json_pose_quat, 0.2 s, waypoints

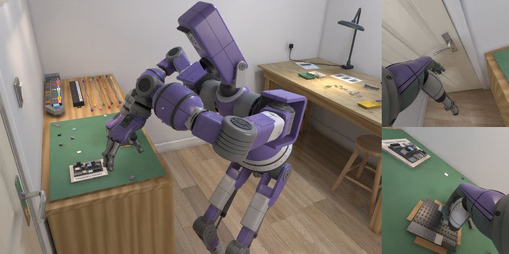R 291 -519 16, 1 0 -100, 91 -41 1, 0, tips 17 40 106, 19 51 106, 7 44 72, -10 40 64. L 532 -38 250, 0 0 -100, -100 0 0, 96, tips 15 12 123, 21 -106 124, 4 -106 125, -13 -107 122. Base. Camera 941 692 766, -61 -65 -46, -73 69 0
{"right": {"position": [0.291, -0.519, 0.016], "rotation": [0.002, 0.840, 0.542, 0.005], "gripper": 0.000, "thumb": [0.017, 0.040, 0.106], "index": [0.019, 0.051, 0.106], "middle": [0.007, 0.044, 0.072], "ring": [-0.010, 0.040, 0.064]}, "left": {"position": [0.532, -0.038, 0.250], "rotation": [0.000, 0.707, -0.707, 0.001], "gripper": 0.096, "thumb": [0.015, 0.012, 0.123], "index": [0.021, -0.106, 0.124], "middle": [0.004, -0.106, 0.125], "ring": [-0.013, -0.107, 0.122]}, "base": [0.000, 0.000, 0.000]}

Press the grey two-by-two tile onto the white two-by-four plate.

{"right": {"position": [0.288, -0.519, -0.002], "rotation": [-0.001, 0.841, 0.541, 0.002], "thumb": [0.018, 0.047, 0.103], "index": [0.020, 0.044, 0.103], "middle": [0.007, 0.044, 0.069], "ring": [-0.010, 0.040, 0.061]}, "left": {"position": [0.532, -0.039, 0.250]}}
